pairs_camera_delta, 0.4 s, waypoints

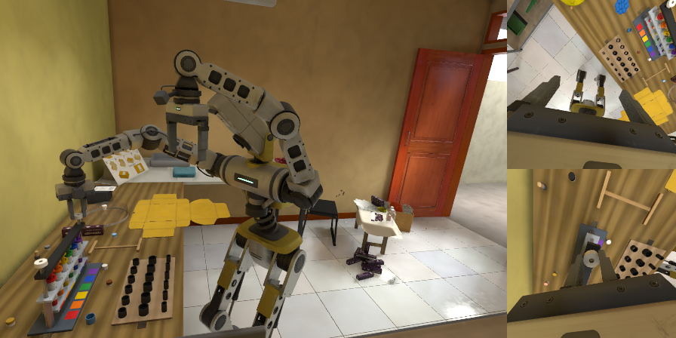R -636 166 1022, -8 96 27, 72 -14 68, 27. L -170 -45 718, -7 96 27, -76 -22 61, 110. Base. Camera 693, 7 -96 -27

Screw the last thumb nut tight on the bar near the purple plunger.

R: position x=+2 y=+0 z=-1 rotation rx=-4.0 ry=+48.3 rz=+13.1 grip=-6 | L: position x=+1 y=+0 z=+0 | base forward=+0 left=+0 turn_left=+0.0
